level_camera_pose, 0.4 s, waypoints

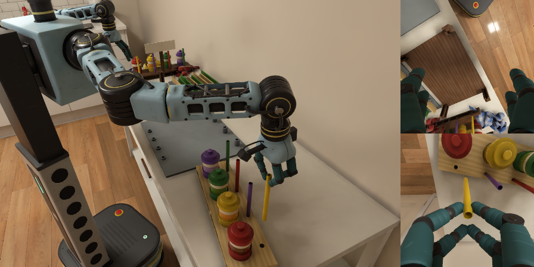R 160 456 493, 12 99 9, -42 -3 91, 7, tips 18 -11 130, 19 12 131, -19 6 130, -19 -6 130. L -428 410 1318, 0 100 5, -100 0 7, 112, tips 19 66 131, 19 -66 131, -19 -66 131, -19 66 131. Base. Camera 707, -3 55 83, 100 5 0
R540614373512599509458497591007t500500500i500500500m500500500r500500500 L393602579500600505400500507112t500500500i500500500m500500500r500500500 B500500500

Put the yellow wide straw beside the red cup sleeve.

R538621363512599509458497591000t500507498i500486494m500489494r500511495
